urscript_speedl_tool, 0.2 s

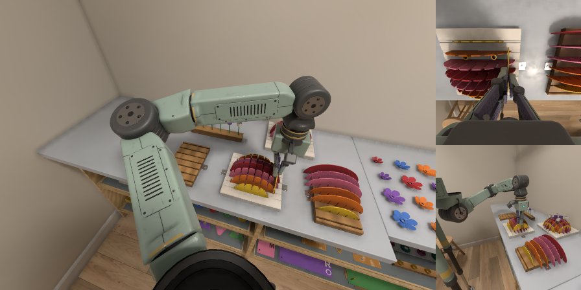R 189 424 330, 0 100 0, 95 0 -31, 2. Base. Camera 514, 0 70 72, 100 0 0

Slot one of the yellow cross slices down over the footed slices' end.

speedl(in_tool([-0.001, 0.000, 0.002, 0.00, 0.00, 0.00]), a=5)
rq_move(228)
set_base([0.000, 0.000, 0.00])
